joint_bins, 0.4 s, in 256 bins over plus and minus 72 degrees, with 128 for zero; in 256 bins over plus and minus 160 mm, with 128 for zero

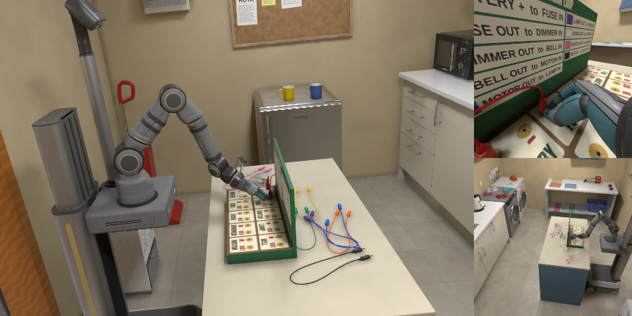R joints -13 37 -1 125 50 -44 41, 535 11 50, 68 22 -70, 34 -94 3, 0, tips 14 35 103, 14 47 105, 6 37 55. Torso joints 542. Base. Camera 450 -1336 756, -1 93 -37, 100 -3 -9

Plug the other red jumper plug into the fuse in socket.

128 125 128 131 127 127 129 0 129 126 128 128 132 129 128 128 128 128 128 128 128
